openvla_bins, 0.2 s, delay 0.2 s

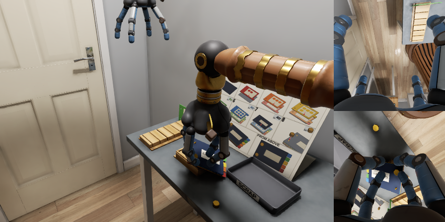R 105 131 599, 0 89 45, -63 -35 69, 45, tips 0 -27 179, 27 0 179, 7 37 179, -28 0 179. L -108 -321 874, 0 90 44, 97 10 -21, 195, tips 0 110 179, 110 0 179, 0 -110 179, -110 0 179. Base. Camera 496, 0 -89 -45

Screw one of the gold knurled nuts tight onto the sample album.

133 143 121 128 108 118 44 128 128 128 128 128 128 125 126 128 128 128 128 128 128 128 128 128 128 255 128 128 128 128 128 128 128 128 128 128 128 128 128 128 128
